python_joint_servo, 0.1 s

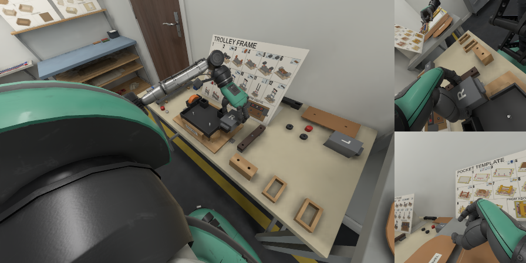R joints -21 56 28 109 137 -42 -28, 471 -322 945, 25 84 -47, 90 -2 44, 17, tips 15 24 124, 15 69 126, 7 43 74, -10 40 66, -21 39 60. L joints 39 59 -24 99 100 -87 -68, 457 271 854, 1 -2 -100, 2 100 -2, 53, tips 16 -10 124, 23 -79 126, 6 -78 125, -10 -43 56, -22 -42 51. Torso joints 207. Base. Head 47 44. Camera 127 60 1249, 36 52 -77, 72 -68 -12
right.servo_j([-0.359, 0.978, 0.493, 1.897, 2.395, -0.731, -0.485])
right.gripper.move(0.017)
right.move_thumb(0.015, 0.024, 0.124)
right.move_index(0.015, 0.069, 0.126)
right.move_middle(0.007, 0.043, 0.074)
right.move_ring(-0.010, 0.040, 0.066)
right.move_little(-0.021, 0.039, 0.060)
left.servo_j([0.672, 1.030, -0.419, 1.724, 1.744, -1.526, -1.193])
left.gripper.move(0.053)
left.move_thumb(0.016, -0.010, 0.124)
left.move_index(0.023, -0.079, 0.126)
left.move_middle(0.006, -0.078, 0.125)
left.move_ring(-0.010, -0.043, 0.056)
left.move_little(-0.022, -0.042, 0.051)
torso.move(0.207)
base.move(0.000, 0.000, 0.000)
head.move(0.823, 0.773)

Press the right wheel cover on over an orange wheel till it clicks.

right.move_index(0.015, 0.069, 0.125)
right.move_middle(0.006, 0.043, 0.074)
right.move_little(-0.021, 0.039, 0.059)
left.servo_j([0.676, 1.029, -0.423, 1.723, 1.738, -1.529, -1.190])
left.gripper.move(0.038)
left.move_thumb(0.017, -0.036, 0.120)
left.move_index(0.022, -0.067, 0.124)
left.move_middle(0.006, -0.067, 0.123)
left.move_ring(-0.010, -0.042, 0.056)
